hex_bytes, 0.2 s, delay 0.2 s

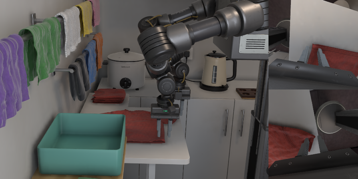R 206 608 1589, 0 100 -1, 100 0 -2, 30. L 128 607 1350, 0 100 0, -100 0 2, 30. Base. Camera 645, 0 30 95, 100 -1 0

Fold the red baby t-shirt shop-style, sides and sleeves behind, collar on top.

7FD7FF814800800800BA380080681780580181BBAD800800800
